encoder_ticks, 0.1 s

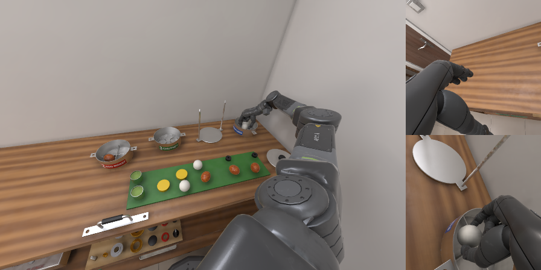R joints 59 88 -70 43 136 -63 -72, 347 -739 58, 0 0 -100, 97 25 0, 19, tips 15 22 124, 15 70 125, 6 44 66, -10 42 59, -21 41 53. L joints 111 46 -53 98 79 -114 45, 454 249 433, 0 0 -100, -100 0 0, 96, tips 15 12 123, 21 -106 124, 4 -106 125, -13 -107 122, -28 -104 102. Torso joints 264. Base. Head -46 38. Camera 83 -64 543, 51 -57 -65, -72 -70 5
2714,3048,1252,2539,3592,1326,1226,19,15,22,124,15,70,125,6,44,66,-10,42,59,-21,41,53,3316,2576,1444,3160,2947,756,2560,96,15,12,123,21,-106,124,4,-106,125,-13,-107,122,-28,-104,102,264,0,0,2048,1526,2479

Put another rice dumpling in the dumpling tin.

2685,3034,1240,2525,3633,1348,1197,4,15,27,123,16,65,124,6,44,67,-10,41,59,-21,41,53,3316,2576,1444,3160,2947,756,2559,96,15,12,123,21,-106,124,4,-106,125,-13,-107,122,-28,-104,102,264,0,0,2048,1527,2479
